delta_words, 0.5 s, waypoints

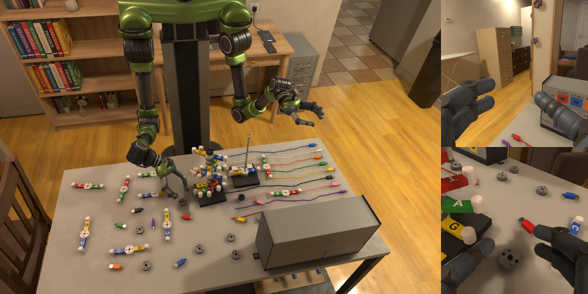R -148 1005 717, 56 51 -66, -66 -21 -72, 44, tips 0 -31 146, 12 30 147, -12 30 146. L 389 736 880, 73 2 -69, -68 14 -72, 44, tips 0 31 145, 12 -30 147, -12 -30 147. Base. Camera 1837, 2 72 70, 100 -2 0

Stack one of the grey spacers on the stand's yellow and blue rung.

R right 6 down 50 near 5 tipaway 0 close 1t500500499i500500500m500500500 L right 0 tipaway 0 open 1t500500500i500500500m500500500 B500500500
